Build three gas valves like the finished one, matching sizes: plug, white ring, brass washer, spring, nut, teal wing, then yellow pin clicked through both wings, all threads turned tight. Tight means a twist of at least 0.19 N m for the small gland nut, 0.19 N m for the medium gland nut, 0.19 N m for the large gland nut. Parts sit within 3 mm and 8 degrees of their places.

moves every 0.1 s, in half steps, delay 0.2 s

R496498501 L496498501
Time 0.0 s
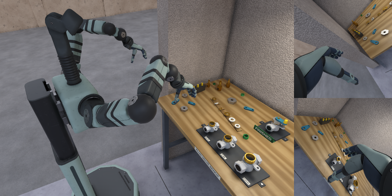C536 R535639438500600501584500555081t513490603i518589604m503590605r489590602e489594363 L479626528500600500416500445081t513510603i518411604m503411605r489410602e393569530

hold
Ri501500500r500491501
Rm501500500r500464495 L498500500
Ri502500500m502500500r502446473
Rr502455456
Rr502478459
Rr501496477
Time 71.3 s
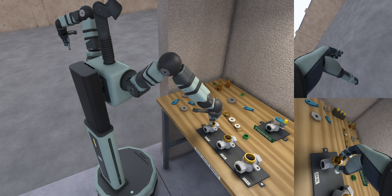C536 R575681437500600500549500587026t512520604i520560605m505558605r492534556e516583414 L337628613498600502542503409081t513510603i518411604m503411605r489410602e404561558

R500500498i499498500
R498500500
R496500503i499497500
hold
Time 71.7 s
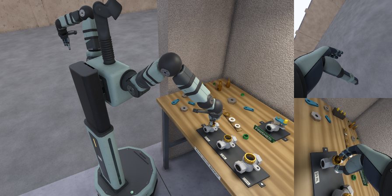C536 R575681437500600500549500587026t512520604i520560606m505558605r492534556e516583414 L337628613498600502542503409081t513510603i518411604m503411605r489410602e404561558

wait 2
Ri500498499
R496498499
R495498497
R497498494
R499500494
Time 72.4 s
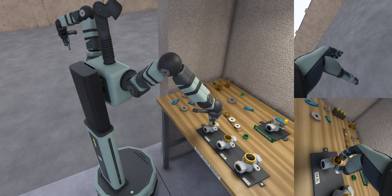C536 R575681437500600500549500587026t512520604i520559605m505559605r492534556e515583414 L337628613498600502542503409081t513510603i518411604m503411605r489410602e404561558

hold
R499500496
R499500494i499497500
hold
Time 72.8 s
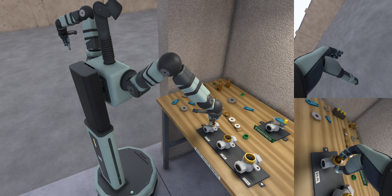C536 R575681437500600500549500587027t512520604i520559605m505559605r492534556e516583414 L337628613498600502542503409081t513510603i518411604m503411605r489410602e404561558

R499500496
Rm501498500
hold
R498500500
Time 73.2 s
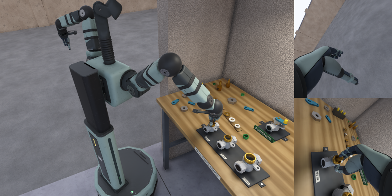C536 R575681436500600500549500587026t512520604i520559606m505559605r492534556e515583413 L337628613498600502542503409081t513510603i518411604m503411605r489410602e404561558

R497500505i500497499
R495500505m500499500
hold
hold
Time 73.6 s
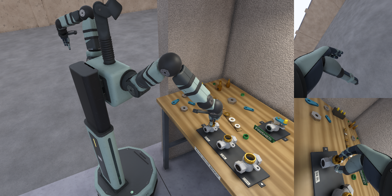C536 R575682437500600500549500587025t512520604i520557605m506559605r492534556e515583414 L337628613498600502542503409081t513510603i518411604m503411605r489410602e404561558

Ri500501500
Ri500502501
hold
R498498502
R501496506
R505494507
R514494510
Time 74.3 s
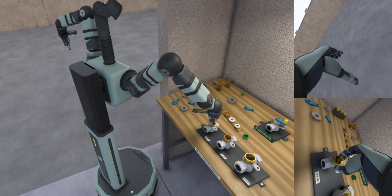C536 R575681438500600500549500587025t512520604i520558606m506558605r492534556e516583414 L337628612498600502542503409081t513510603i518411604m503411605r489410602e404561558

R518496511m500501500
R520498511
R518498511
R509498509
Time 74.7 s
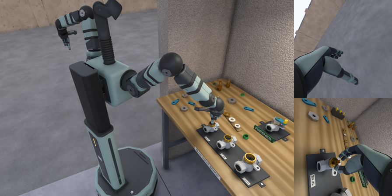C536 R579681440500600500549500587026t512520604i520558606m506559605r492534556e517584414 L337628613498600502542503409081t513510603i518411604m503411605r489410602e404561558

R501498506
hold
hold
R498498502
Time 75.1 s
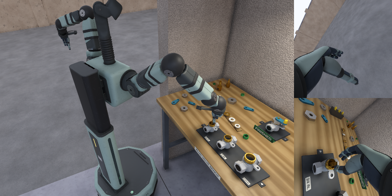C536 R580681441500600500549500587026t512519604i520558606m506559605r492534556e518584415 L337628612498600502542503409081t513510603i518411604m503411605r489410602e404561558

hold
R496500503t501501500
hold
R496498503t502502500
hold
R497500505
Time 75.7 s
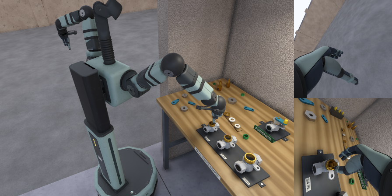C536 R580681442500600500549500587027t511519605i520558606m506559605r492534556e518584415 L337628612498600502542503409081t513510603i518411604m503411605r489410602e404561558

hold
Rt503503500
hold
R499498496
